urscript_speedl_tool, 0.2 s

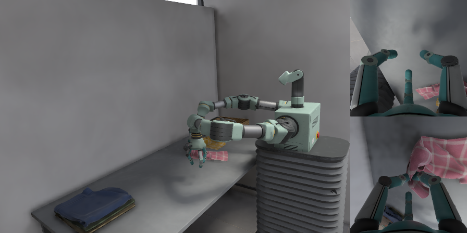R 70 576 1704, -40 91 11, 57 34 -75, 34, tips 0 -4 144, 10 8 146, -50 29 147. L 82 598 1322, 0 100 0, -95 0 32, 56, tips 0 36 147, 31 -18 146, -31 -18 147. Base. Camera 1492, -2 24 97, 100 8 0

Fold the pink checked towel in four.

speedl(in_tool([0.020, 0.032, -0.033, -0.19, 0.17, -0.04]), a=5) # right
rq_move(221) # right
set_thumb([0.000, 0.000, 0.000]) # right
set_index([0.000, 0.000, 0.000]) # right
set_middle([0.000, 0.000, 0.000]) # right
speedl(in_tool([0.000, 0.000, 0.000, 0.00, 0.00, 0.00]), a=5) # left
rq_move(154) # left
set_thumb([0.000, 0.000, 0.000]) # left
set_index([0.000, 0.000, 0.000]) # left
set_middle([0.000, 0.000, 0.000]) # left
set_base([0.000, 0.000, 0.00])
